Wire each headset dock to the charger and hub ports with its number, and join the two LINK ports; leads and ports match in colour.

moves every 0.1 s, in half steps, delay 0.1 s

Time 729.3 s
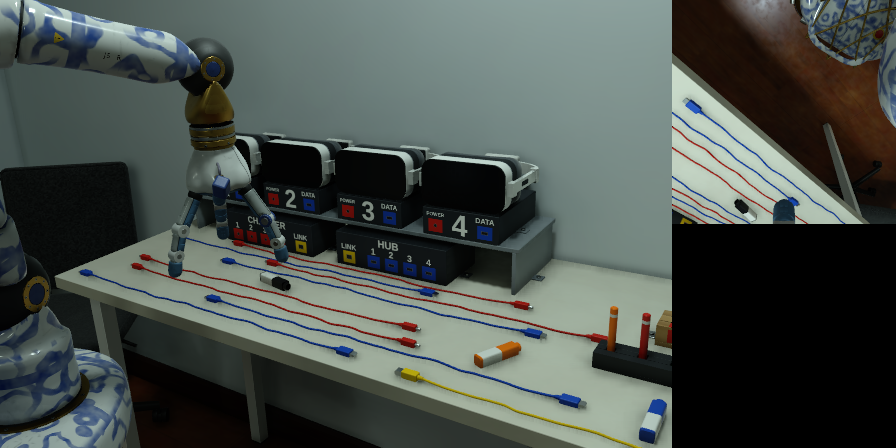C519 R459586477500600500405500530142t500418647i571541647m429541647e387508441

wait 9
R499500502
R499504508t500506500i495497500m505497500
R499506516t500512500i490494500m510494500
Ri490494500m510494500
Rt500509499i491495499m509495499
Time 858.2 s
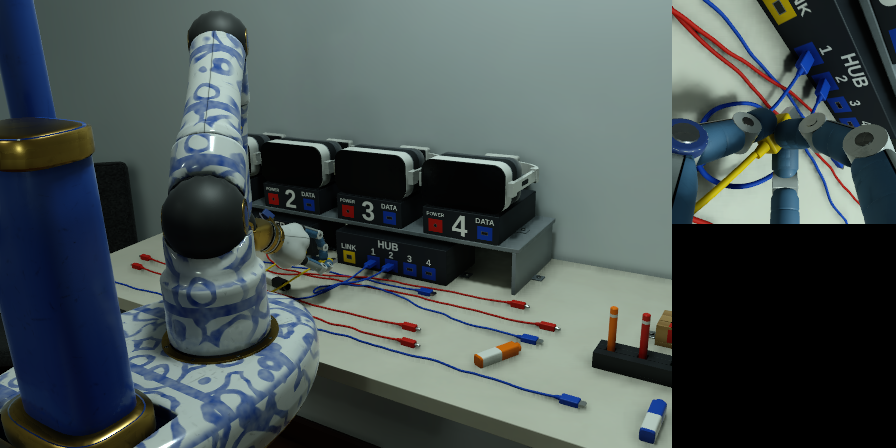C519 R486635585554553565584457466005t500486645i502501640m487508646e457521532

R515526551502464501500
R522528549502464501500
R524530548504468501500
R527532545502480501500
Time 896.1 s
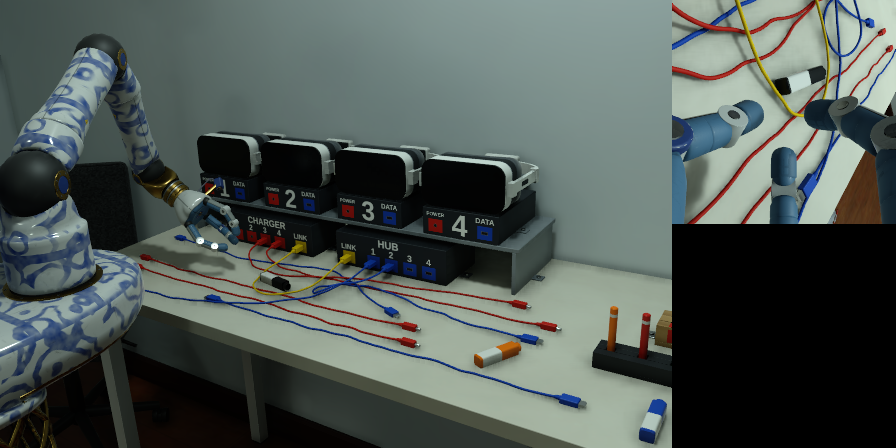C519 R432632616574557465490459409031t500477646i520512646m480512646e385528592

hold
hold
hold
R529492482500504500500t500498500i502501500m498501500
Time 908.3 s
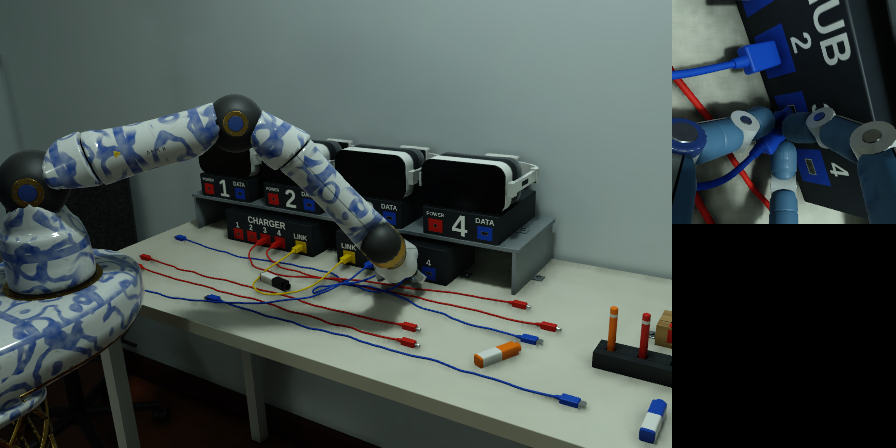C519 R529645588522556580591459504012t500485646i507504642m485508647e456553536

R508500502500502500500
R505500504500508500500i498499499m508491495
R501500504500516500500i499500500m507492496
R496500507502522501500i498500499m508491495
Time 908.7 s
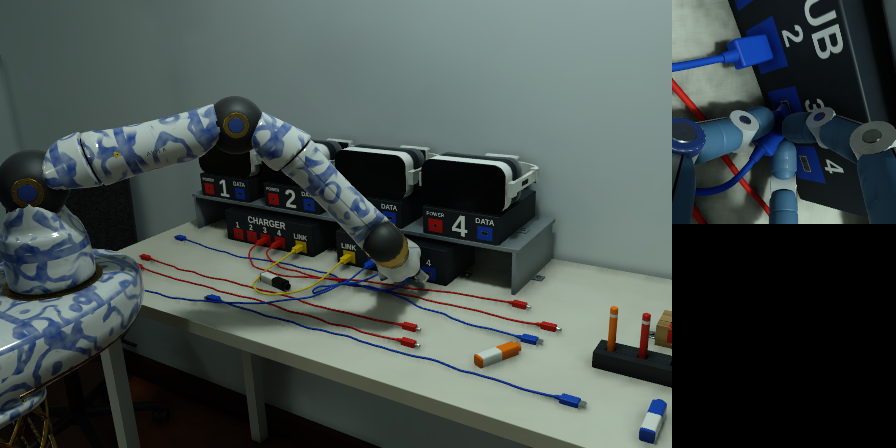C519 R530645589525556579591459500011t500484646i507503642m485508646e456552537

R494502511500526500500t501509496i497499498m510490494
R494504513500528500500t501510495i496498497m511489492
R494504513500530500500t501512495i495497497m513488492
R493504515500530500500t501513494i494497496m514487490
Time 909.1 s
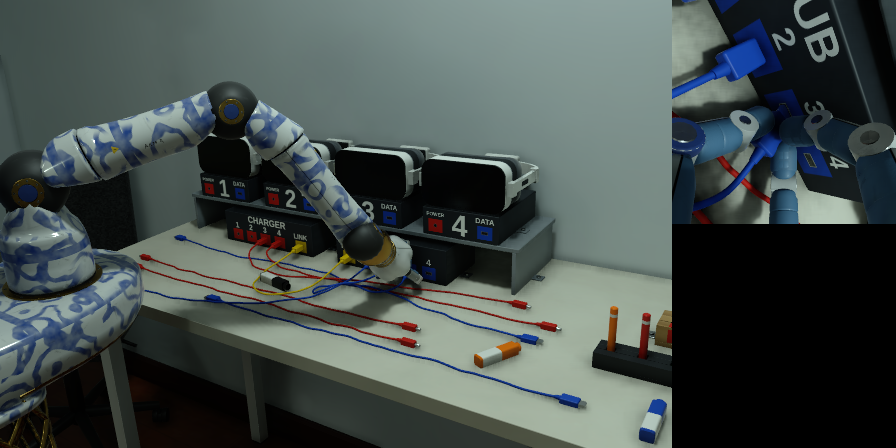C519 R529645590540556573589459482008t500485645i504502640m486508646e454545539

R495504515500524500500i495497497m515486490
R498502512
Ri499499500m514484490
Rt500512494i498499499m517488489
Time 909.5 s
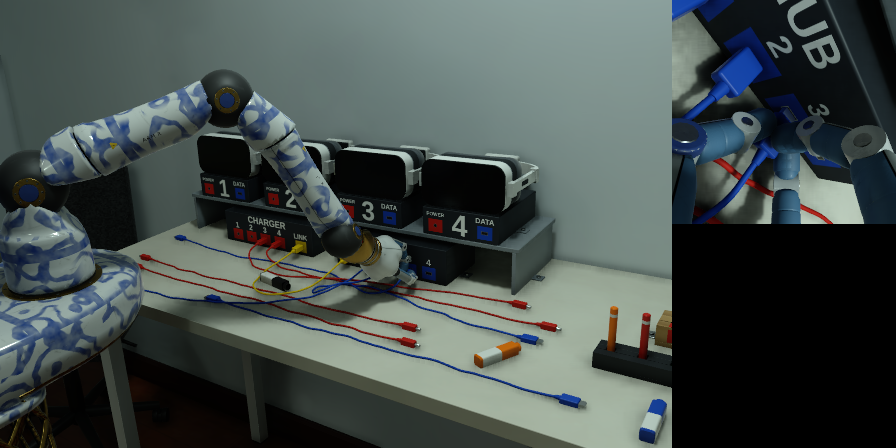C519 R528646590550556566586459470005t500486645i499500638m487510646e452543541

hold
Rt500516492i494496496m522485485
R503500511t500517491i493496495m523484484
R502500513i493495495
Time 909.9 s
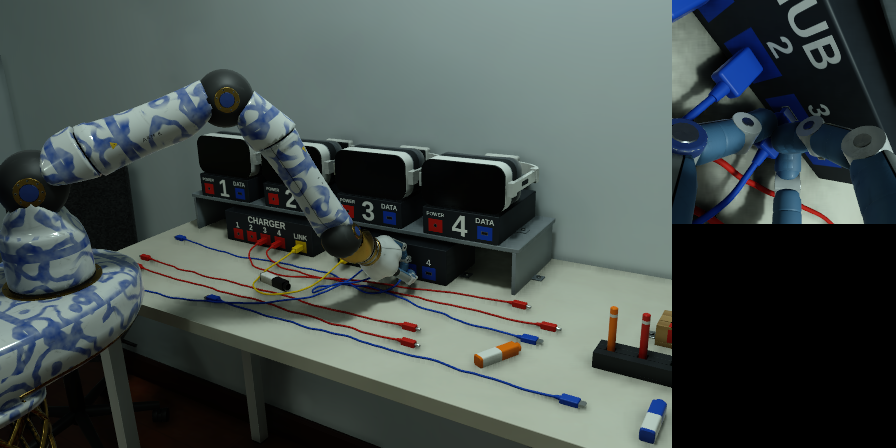C519 R528646590550556566586459470005t500487645i499500638m488511646e452543541

R503502516
R505502516
hold
R503502516
